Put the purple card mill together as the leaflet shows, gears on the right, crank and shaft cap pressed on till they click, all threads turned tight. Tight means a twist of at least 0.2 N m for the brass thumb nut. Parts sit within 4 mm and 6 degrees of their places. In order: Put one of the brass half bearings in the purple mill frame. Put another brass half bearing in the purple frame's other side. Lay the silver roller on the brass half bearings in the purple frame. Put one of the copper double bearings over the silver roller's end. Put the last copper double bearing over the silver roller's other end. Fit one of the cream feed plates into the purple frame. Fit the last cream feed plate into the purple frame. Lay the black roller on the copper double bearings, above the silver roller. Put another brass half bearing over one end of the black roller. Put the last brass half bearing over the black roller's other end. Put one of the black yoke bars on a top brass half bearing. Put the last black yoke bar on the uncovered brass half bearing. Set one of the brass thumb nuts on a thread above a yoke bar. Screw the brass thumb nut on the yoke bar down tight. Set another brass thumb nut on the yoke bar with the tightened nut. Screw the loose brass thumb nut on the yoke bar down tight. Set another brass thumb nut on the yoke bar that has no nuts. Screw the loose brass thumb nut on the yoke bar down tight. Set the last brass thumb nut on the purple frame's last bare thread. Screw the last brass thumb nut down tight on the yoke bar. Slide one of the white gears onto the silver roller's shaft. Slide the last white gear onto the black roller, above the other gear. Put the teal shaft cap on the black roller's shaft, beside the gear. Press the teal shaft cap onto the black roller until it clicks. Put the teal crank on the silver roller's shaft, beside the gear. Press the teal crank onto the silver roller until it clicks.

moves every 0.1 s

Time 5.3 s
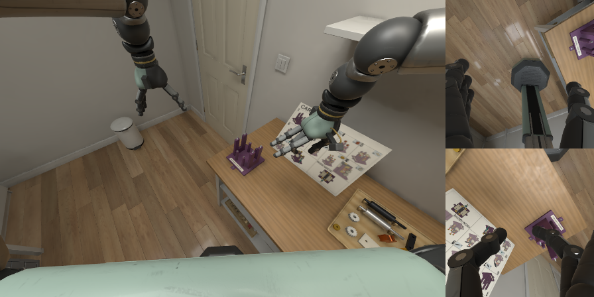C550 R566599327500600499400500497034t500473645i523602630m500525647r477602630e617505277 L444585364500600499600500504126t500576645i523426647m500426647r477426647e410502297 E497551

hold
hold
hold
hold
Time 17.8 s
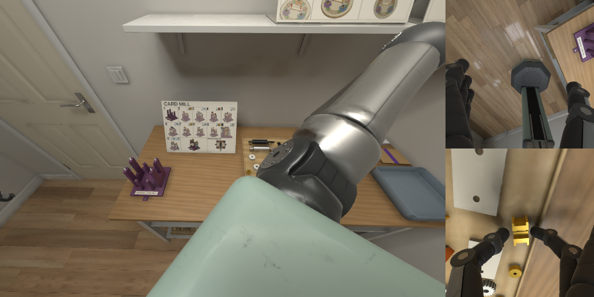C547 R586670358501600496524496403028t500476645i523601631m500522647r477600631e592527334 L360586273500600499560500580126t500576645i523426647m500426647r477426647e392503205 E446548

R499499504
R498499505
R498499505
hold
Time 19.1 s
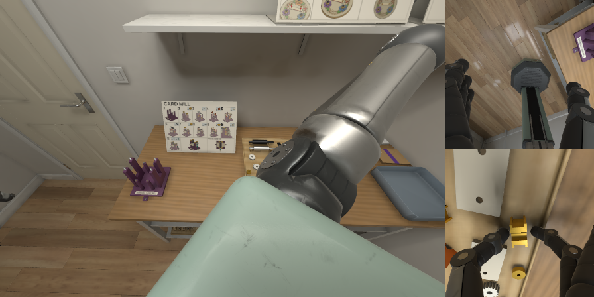C547 R585671359501600497522497403029t500476645i523601631m500523647r477600631e592528334 L360586273500600499560500580126t500576645i523426647m500426647r477426647e392503205 E446548

hold
hold
hold
R500499500
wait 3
Rt500503500i500502498m500496500r500503498
R500499498500501500500t500505500m500495500
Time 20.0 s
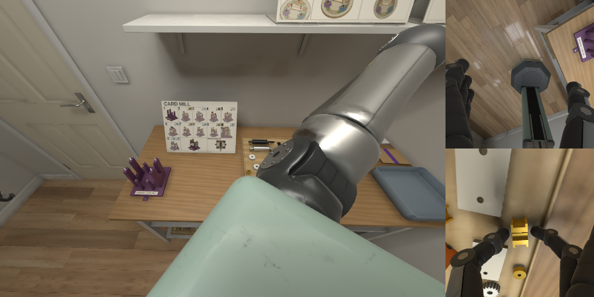C547 R585671360501600497522497403028t500477645i523601631m500522647r477600631e592528334 L360586273500600499560500580126t500576645i523426647m500426647r477426647e392503205 E446548

Rm500495500
Rt500505500m500495500
Rt500505500m500495500
Rt500499500m500495500
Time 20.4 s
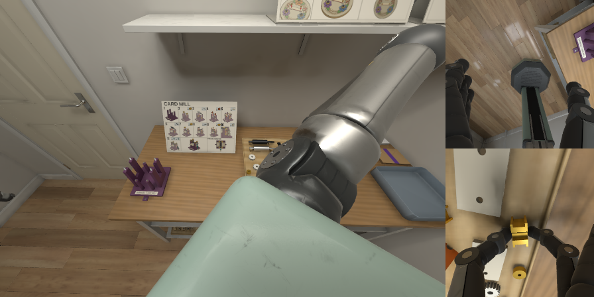C547 R585671359501600497521497402018t500481645i523600632m500517647r477603629e592528334 L360586273500600499560500580126t500576645i523426647m500426647r477426647e392503205 E446548

Rt500504499i500502498m500493498r500499501
R501499499500499500500t500510496i500499500m500484493r500495504
Rt500518492i500496503m500475487r500494505
R500498499t500519492i500494504m500475487r500494505
R499488499t500519492i500495504m500474487r500494505
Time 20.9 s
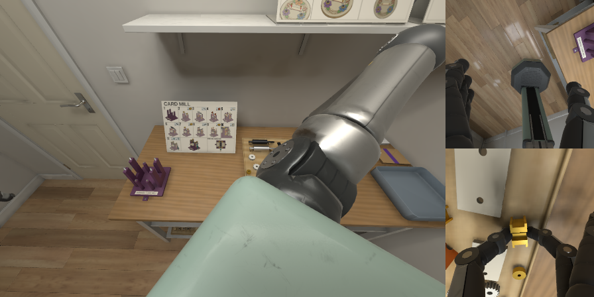C547 R585671359501600497522497403015t500482644i523593637m500515646r477597633e592528334 L360586273500600499560500580126t500576645i523426647m500426647r477426647e392503205 E446548

R497478499500501500500i500497502r500494505
R485476500500504500500r500493505
R468480501500508501500i500499500r500493504
R453487503500512501500i500498501r500495503
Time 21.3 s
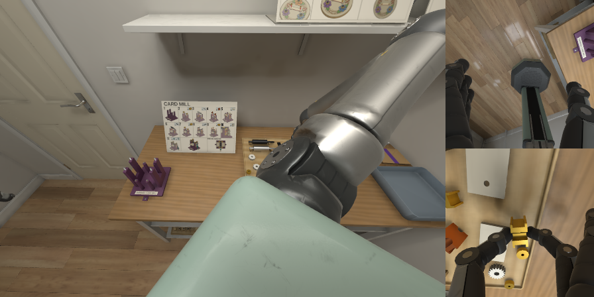C547 R578662360501600497516497401015t500482644i523589640m500515646r477590639e592522331 L360586273500600500560500580126t500576645i523426647m500426647r477426647e391503205 E446548

R444492505500515500500i500496503r500494503
R440494505500516500500i500494503r500493504
R440495505500516500500i500496502e496524517
R439494505500516501500i500499500r500495503
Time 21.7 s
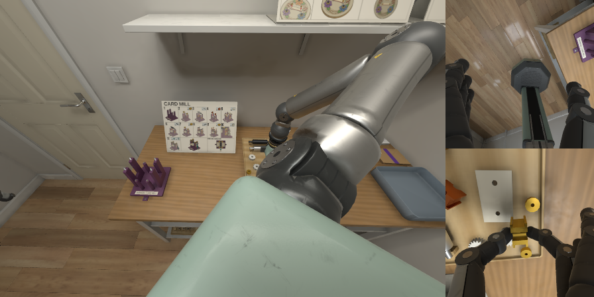C547 R553659363500600497493497400015t500482644i523584643m500515646r477583643e591528336 L360586273500600499560500580126t500576645i523426647m500426647r477426647e392503205 E446548

R439494504500516501500i500498501
R439494504500516500500i500496502
R439494504500516500500
R439493504500516500500
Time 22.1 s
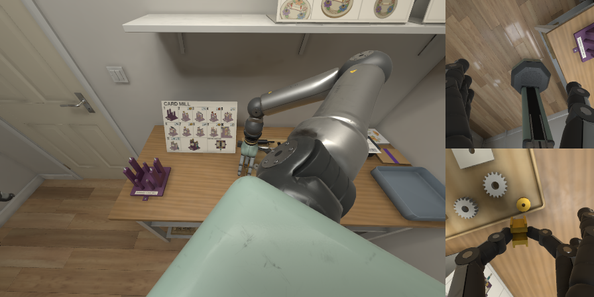C547 R526657366499600497469497405015t500482644i523581644m500515646r477580645e585543347 L361586273500600499560500580126t500576645i523426647m500426647r477426647e392503205 E446548

R440493503500516501500
R440491501500516501500
R442489499500515500500
R455490497500512500500e465532516
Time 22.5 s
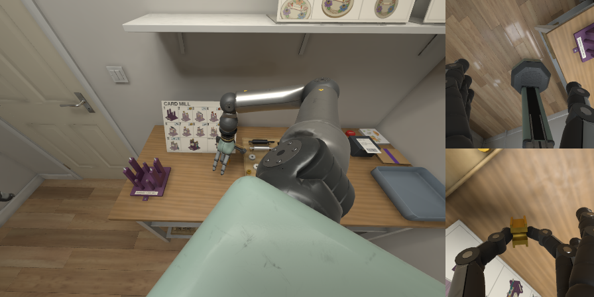C547 R500653367498600497447496415015t500483644i523580644m500515646r477580645e571563357 L361586273500600499560500580126t500576645i523426647m500426647r477426647e392503204 E446548

R469492496500508500500e472512512
R476492496501507500500e477501510
R477492496501506500500e476497510
R475492495500507500500e474495510
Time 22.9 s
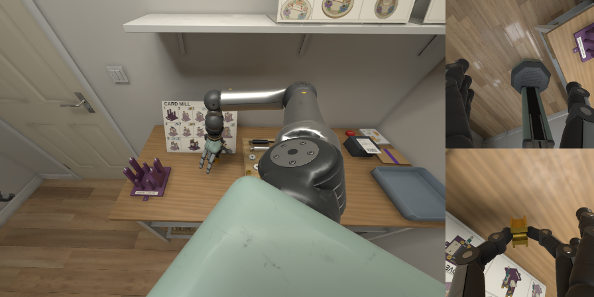C547 R488650366498600497438497422015t500483644i523580644m500515646r477580645e560565362 L361586273500600499560500580126t500576645i523426647m500426647r477426647e392503204 E446548

R465487494500510501500e467492511
R456483491500512501500e458489512
R450481489500513500500e448484512
R446479487499515500500e443481510
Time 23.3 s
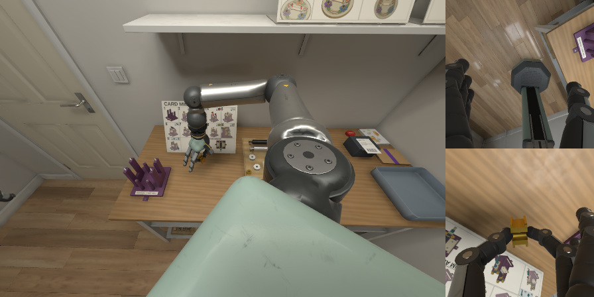C547 R470644363497600498425496434015t500483644i523580644m500515646r477580645e543560366 L361586273500600499560500580126t500576645i523426647m500426647r477426647e392503204 E446548

R444476486500516500500e443476503
R444477486500516501500e443469499
R445478487500515501500e442465493
R444477487500515500500e441461487
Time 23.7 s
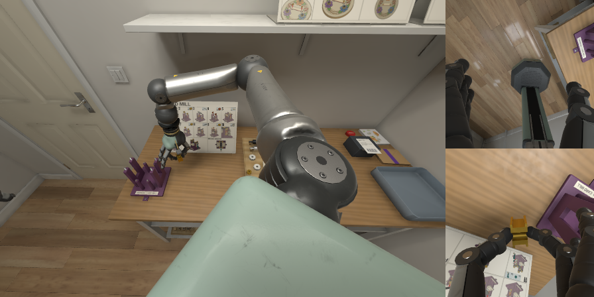C547 R445635358497600498411496454015t500483644i523580644m500515646r477580645e518547366 L361586273500600499560500580126t500576645i523426647m500426647r477426647e392503204 E446548

R444478487500516500500e441461480
R443480488500516501500e443470476
R443485490500516501500e444487474
R442491492500516501500e442500471
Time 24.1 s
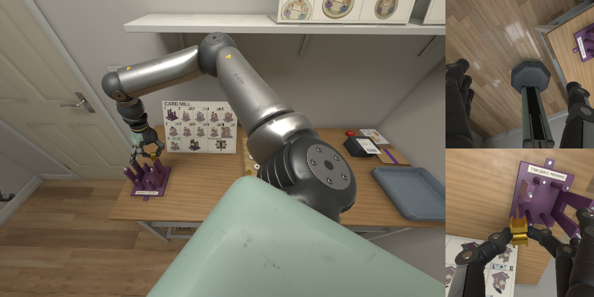C547 R420627354497600499403497477015t500483644i523580644m500515646r477580645e494534357 L361586273500600500560500580126t500576645i523426647m500426647r477426647e393503204 E446548

R442497494500515500500
R442501496500515500500
R453503496501513501500
R466502497501509501500
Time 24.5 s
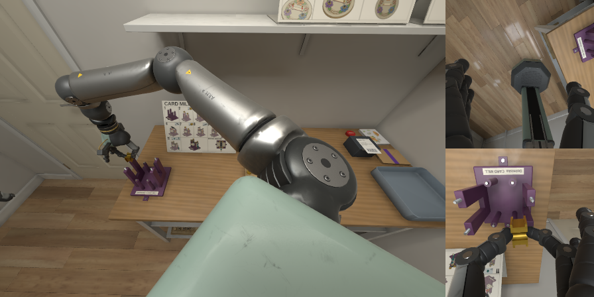C547 R396627352497600499400497499015t500483644i523580644m500515646r477580645e471539342 L361586273500600499560500580126t500576645i523426647m500426647r477426647e393503204 E446548

R482500499501505501500
hold
hold
hold
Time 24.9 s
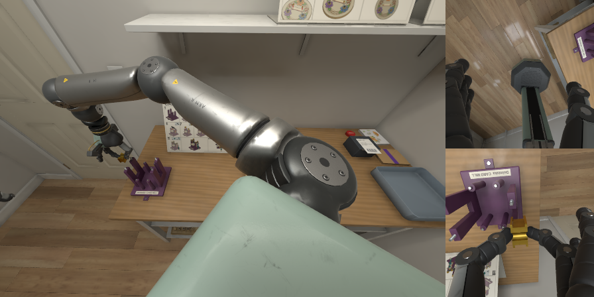C547 R391627352496600500400496503015t500483644i523580644m500515646r477580645e465541337 L361586273500600500560500580126t500576645i523426647m500426647r477426647e393503204 E446548

R502499500
R501499499
R502501498
R504506497499500500500
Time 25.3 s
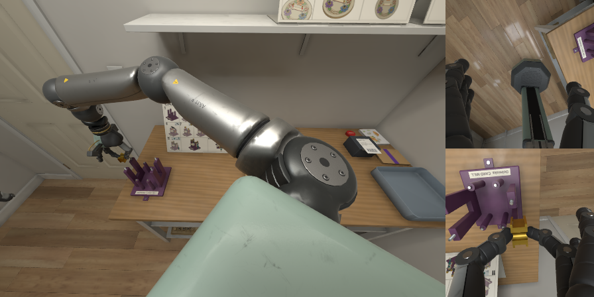C547 R391628352496600500400496503015t500483644i523580644m500515646r477580645e465541337 L361586273500600500560500580126t500576645i523426647m500426647r477426647e393503204 E446548

R506510497498500500500
R506511497
R506510497499500500500
R504505497
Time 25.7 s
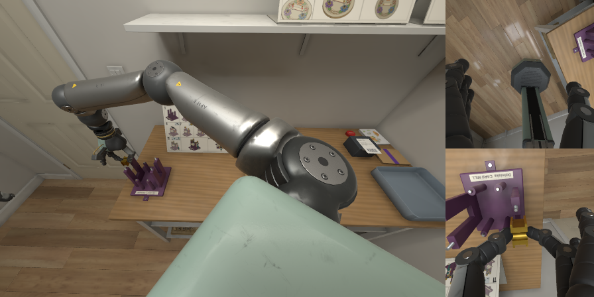C547 R392633351497600498400497503015t500483644i523580644m500515646r477580645e466544339 L361586273500600500560500580126t500576645i523426647m500426647r477426647e393503204 E446548

hold
hold
hold
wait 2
R503499500
